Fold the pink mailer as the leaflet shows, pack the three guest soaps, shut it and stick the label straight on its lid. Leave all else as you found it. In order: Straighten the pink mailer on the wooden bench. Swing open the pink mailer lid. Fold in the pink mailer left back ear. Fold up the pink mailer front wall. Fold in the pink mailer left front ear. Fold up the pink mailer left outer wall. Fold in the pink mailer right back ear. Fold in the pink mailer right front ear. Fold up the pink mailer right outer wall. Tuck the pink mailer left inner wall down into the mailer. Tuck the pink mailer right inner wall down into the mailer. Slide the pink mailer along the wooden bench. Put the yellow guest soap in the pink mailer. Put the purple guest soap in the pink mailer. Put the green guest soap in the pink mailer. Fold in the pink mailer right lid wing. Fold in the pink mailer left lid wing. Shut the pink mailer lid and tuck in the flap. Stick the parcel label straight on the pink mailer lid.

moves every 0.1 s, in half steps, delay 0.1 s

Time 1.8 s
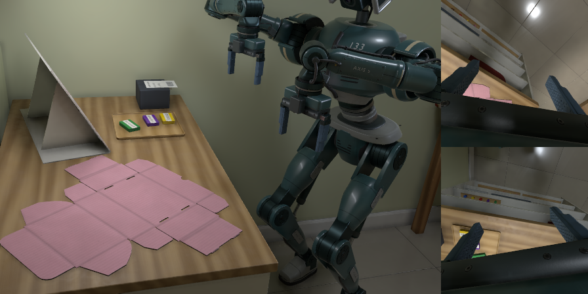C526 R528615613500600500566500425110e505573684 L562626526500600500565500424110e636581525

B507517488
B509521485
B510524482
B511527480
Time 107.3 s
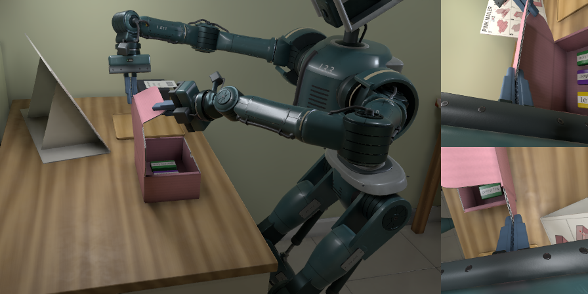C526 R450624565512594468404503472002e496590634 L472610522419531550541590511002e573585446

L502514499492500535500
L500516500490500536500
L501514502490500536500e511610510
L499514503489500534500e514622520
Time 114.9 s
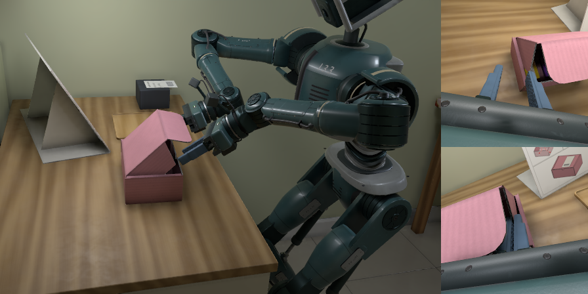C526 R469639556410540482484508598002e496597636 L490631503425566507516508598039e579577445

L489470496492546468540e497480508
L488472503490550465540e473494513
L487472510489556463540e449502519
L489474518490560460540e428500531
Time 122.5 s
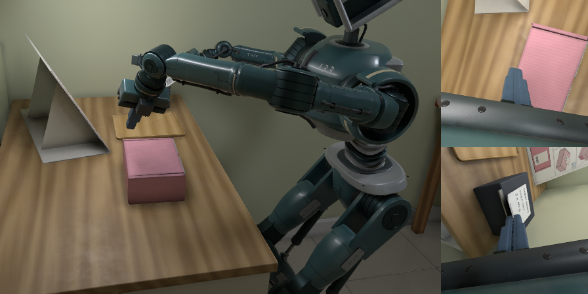C526 R466641682417551475451414487000e586624697 L456624525464588533591524533000e543575474

R530438497e514498498
R531438481e515494500
R522456439500502500500e507492501
R511476400e492488506
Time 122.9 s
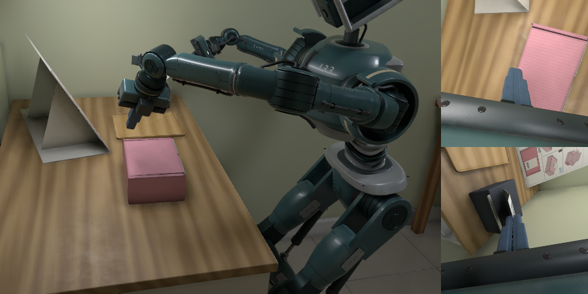C526 R471628679417550475451414487000e589624697 L456624525465588533591524533000e543575474

R502490373e472482511
R499498366e454478515
R498498364500500500500e432476516
R498498364e411466517
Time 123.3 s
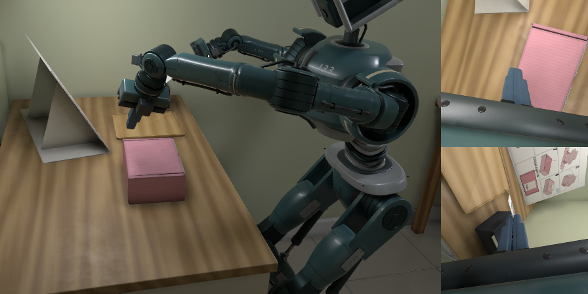C526 R472626653417551476451414487000e584620699 L456624525464588533591524533000e543575474

R496496365499502498500e384436517
R498498368e363402504
R495500367499502498500 L500500500502500499500
R495502366e327382451
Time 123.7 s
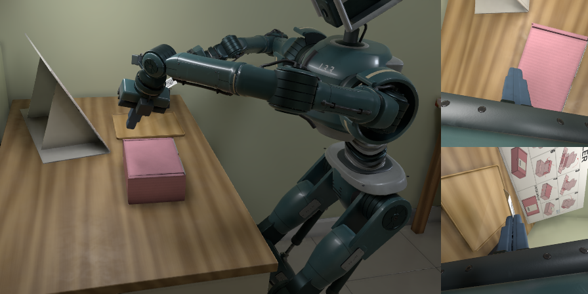C526 R471626625417551477451414487000e560607701 L456624525464588533591524533000e543575474

R498500364500502500500e323398415
R499498361e334416386
R499496361500500500500e354430363
R496496363e381446348
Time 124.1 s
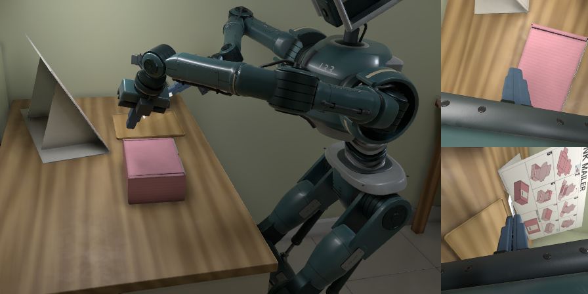C526 R470625596417551478451414488000e525586686 L456624525465587533591524534000e543575474

R497498362500500500500e405454344
R497498362501500502500e427462340 L500500500
R498496364e450474345
R498498364501500502500e465488351
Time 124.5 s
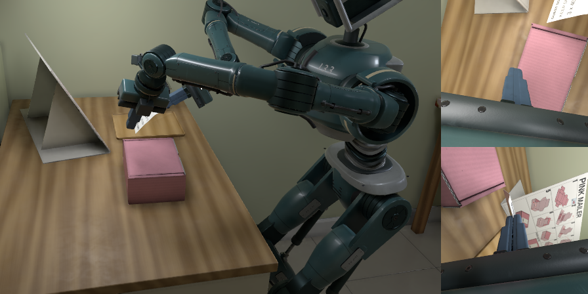C526 R469625567416550479451414488000e503575654 L456624525465587533591524534000e543575474

R498498364
R500496372500500500500
R500498420
R502498471
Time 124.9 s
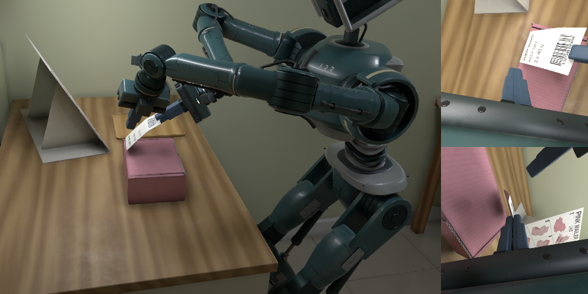C526 R469624539416550480451414488000e498574624 L456624525465587533591524534000e543575474

hold
hold
R509516500501496502500 L497518517485498496500
R520530500501494502500 L495536536471498494500
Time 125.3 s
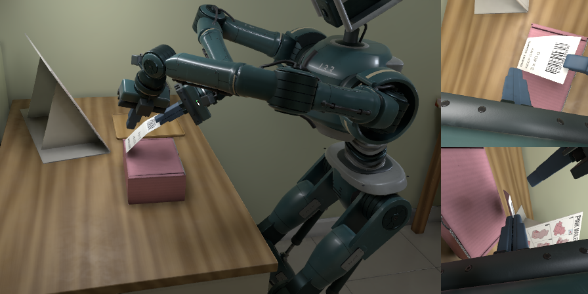C526 R470624538416550479451413488000e498575620 L456624525465588533591524534000e543575474

R523536502 L495548546465500492500
R519530502 L499552540467500491500
R518530500500498500500 L502554532472498493500e475498565
R515528504 L506550526478500495500e481500553
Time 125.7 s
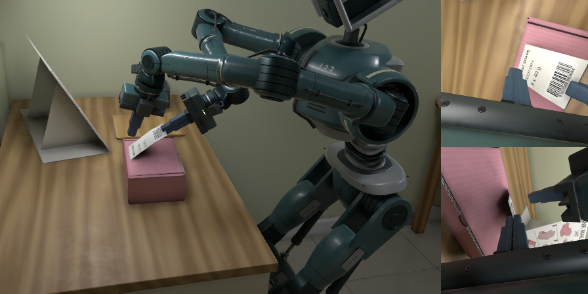C526 R474631538416550477452413486000e497578619 L455634533470595511592526528000e537573487

R513530505 L505530515488500497500
R512530503 L503514505
R512530503 L500522500
R512528503 L500540500
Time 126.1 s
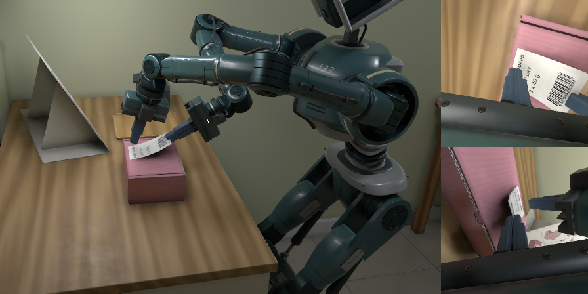C526 R477637539416550477452413486000e497581618 L456640536472596503593526526000e534573494

R507518501 L500542500
R503506501500500500511 L500532500
R500500500 L500516500
hold
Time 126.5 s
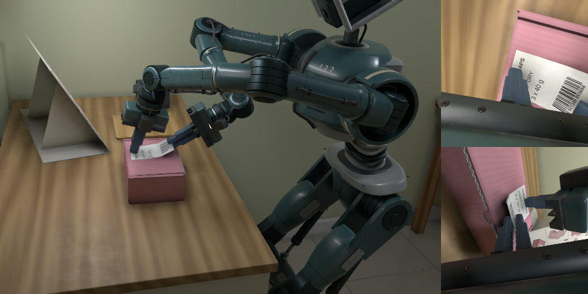C526 R478641539416549477453413486010e497584617 L456647536472596503593527526000e533577494

hold
R503500501
R521490508e503486496
R537480518500500500522
